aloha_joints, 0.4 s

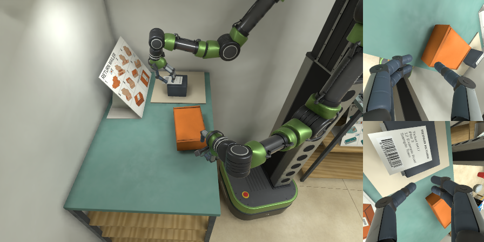R joints 5 27 79 -8 -95 -164, 584 -273 996, -44 11 -89, -81 39 45, 30, tips 0 -24 146, 12 23 147, -12 23 147. L joints 20 3 97 72 -99 100, 500 187 977, 10 -51 -85, 23 -82 52, 44, tips 0 31 146, 12 -30 146, -12 -30 147. Torso joints 739. Base. Camera 673 651 1646, -11 -68 -73, -98 18 -2
[0.350, 0.055, 1.695, 1.264, -1.727, 1.739, 0.35, 0.000, 0.031, 0.146, 0.012, -0.030, 0.146, -0.012, -0.030, 0.147, 0.092, 0.478, 1.385, -0.146, -1.663, -2.866, 0.23, 0.000, -0.024, 0.146, 0.012, 0.023, 0.147, -0.012, 0.023, 0.147, 0.739, 0.000, 0.000, 0.000]

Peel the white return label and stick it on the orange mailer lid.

[0.351, 0.054, 1.697, 1.265, -1.729, 1.739, 0.35, 0.000, 0.031, 0.146, 0.012, -0.031, 0.146, -0.012, -0.031, 0.147, 0.284, 0.794, 0.847, -0.005, -1.605, -2.927, 0.24, 0.000, -0.024, 0.146, 0.012, 0.023, 0.147, -0.012, 0.023, 0.147, 0.739, 0.000, 0.000, 0.000]
